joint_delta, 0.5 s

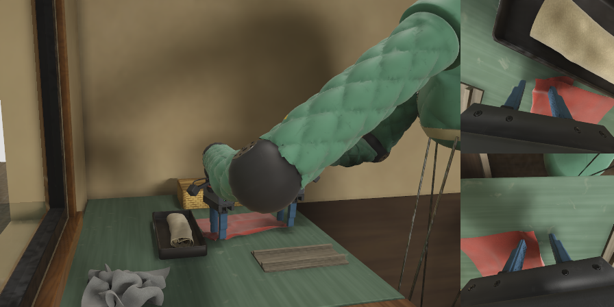R joints 30 30 -67 116 37 -95 21, 526 -9 29, 4 4 -100, -77 64 -1, 47. L joints 43 42 -70 104 54 -85 -71, 664 171 30, 0 0 -100, 78 -63 0, 46. Torso joints 824. Base. Camera 141 1219 467, 41 -89 -18, -91 -42 1

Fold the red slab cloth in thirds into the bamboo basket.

R495500496491493512497500 L493496498491491509509500 B500500500
